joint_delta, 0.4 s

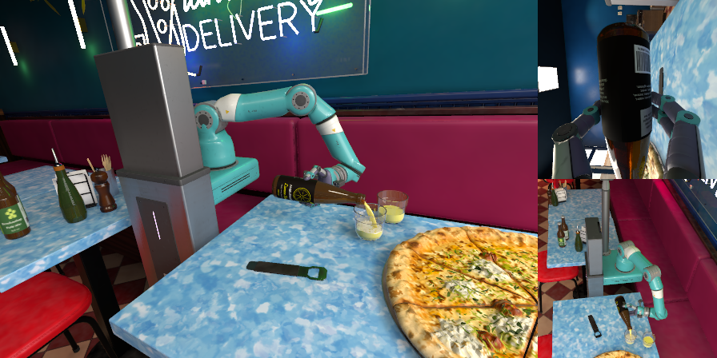R joints 71 76 78 -109 134 -76, -14 -358 108, -97 25 3, -1 8 -100, 52, tips 0 -35 122, 10 32 123, -10 31 123. Torso joints 523. Camera -620 -614 381, 80 49 -34, 49 -87 -8

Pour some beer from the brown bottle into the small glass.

R500499501500500501485t500538486i500469491m500469490
